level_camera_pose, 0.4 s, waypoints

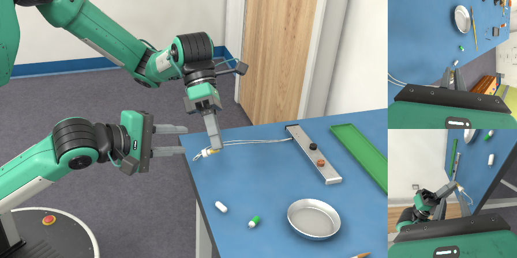R -28 492 677, 85 28 44, -11 92 -37, 31. L 50 516 697, 25 73 -64, -22 -60 -77, 11. Camera 610, 0 57 82, 100 0 0
R493623419585528544489592463031 L512629424525573436478440423011

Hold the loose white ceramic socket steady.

R498630422585528544489592463031 L512629424525572436478439423009
